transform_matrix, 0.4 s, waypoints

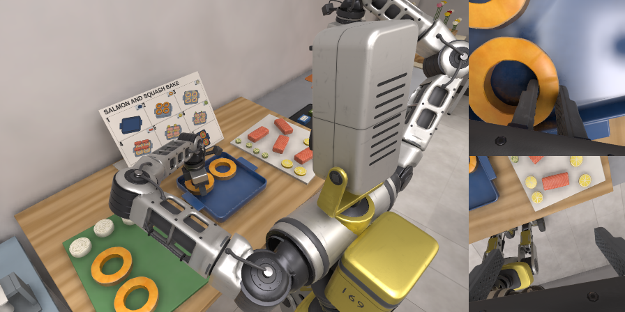R 325 -325 424, 0 0 -100, 0 -100 0, 110. L 476 62 30, -5 -13 -99, -94 34 0, 21. Base. Camera -89 412 755, 57 -50 -65, -64 -77 3
right matrix: 1.000 0.001 0.000 0.325 0.001 -1.000 0.000 -0.325 0.000 0.000 -1.000 0.424; gripper: 0.110
left matrix: -0.339 -0.940 -0.047 0.476 -0.931 0.342 -0.126 0.062 0.135 0.001 -0.991 0.030; gripper: 0.021
base: 0.000 0.000 0.000

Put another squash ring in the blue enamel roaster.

right matrix: 1.000 0.000 0.000 0.325 0.000 -1.000 0.000 -0.325 0.000 0.000 -1.000 0.424
left matrix: -0.339 -0.940 -0.048 0.476 -0.931 0.342 -0.126 0.062 0.134 0.002 -0.991 0.022; gripper: 0.036
